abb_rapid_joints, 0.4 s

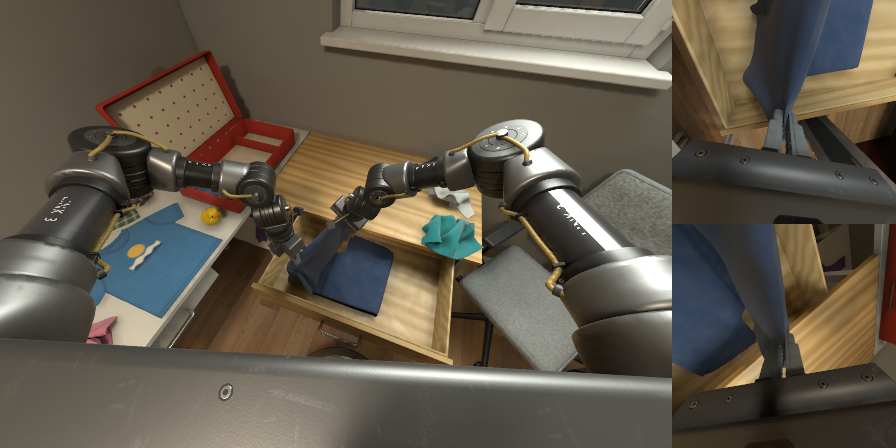R joints 86 5 -123 84 -32 -18 21, 590 17 253, 36 33 -87, 48 73 48, 6. L joints 83 26 -111 106 -60 -4 131, 430 146 254, -12 -16 -98, -59 -78 20, 7. Torso joints 821. Base. Head 3 54. Camera 123 4 882, 58 3 -81, 5 -100 0
T_ROB_R: MoveAbsJ [85.6,5.0,-123.3,83.8,-32.0,-18.2,20.8], vmax, fine, tool0;
T_ROB_R: g_MoveTo 6.2;
T_ROB_L: MoveAbsJ [82.7,26.2,-111.5,106.3,-60.1,-4.3,130.8], vmax, fine, tool0;
T_ROB_L: g_MoveTo 6.5;
Set_torso [821.1];
Set_base [0.0,0.0,0.0];
Set_head [3.0,54.3];

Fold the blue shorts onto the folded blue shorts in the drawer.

T_ROB_R: MoveAbsJ [82.9,11.2,-124.1,86.0,-27.6,-18.1,9.2], vmax, fine, tool0;
T_ROB_R: g_MoveTo 5.8;
T_ROB_L: MoveAbsJ [78.3,18.6,-110.7,104.5,-60.0,-9.6,142.0], vmax, fine, tool0;
T_ROB_L: g_MoveTo 6.2;
Set_torso [822.2];
Set_base [-0.2,0.0,0.0];
Set_head [2.8,54.4];
